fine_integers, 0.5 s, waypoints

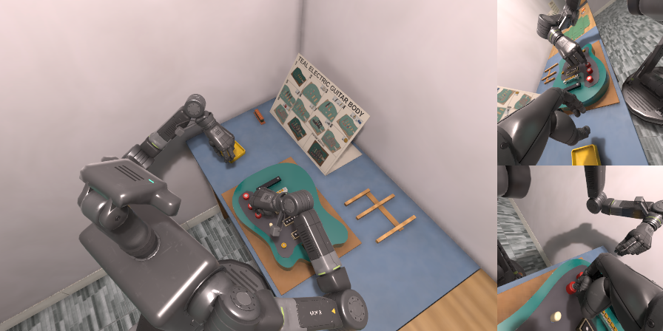R 321 -14 906, -3 16 -99, -18 97 17, 0, tips 21 44 80, 18 46 124, 6 43 75, -10 40 66, -22 39 60. L 400 221 957, 0 0 -100, 0 100 0, 25, tips 15 -27 125, 23 -67 126, 7 -67 125, -10 -40 66, -21 -39 59. Base. Camera 19 -339 1890, 37 41 -84, 65 -76 -9
32123,-1398,90552,2809,-31025,-2611,0,2114,4373,8044,1762,4556,12376,576,4336,7474,-981,4033,6609,-2203,3870,5953,39964,22077,95700,-2,-31409,1,2537,1545,-2680,12490,2332,-6719,12567,661,-6714,12531,-971,-4007,6598,-2097,-3944,5933,0,0,0

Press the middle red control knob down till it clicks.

32505,339,92003,2806,-31056,-2347,0,2116,4428,8055,1748,4812,12489,577,4337,7466,-976,4050,6699,-2175,3855,5938,39963,22076,95750,-5,-31456,-43,2546,1553,-2593,12488,2429,-6648,12568,660,-6790,12528,-977,-4007,6579,-2072,-3941,5930,-19,17,-10
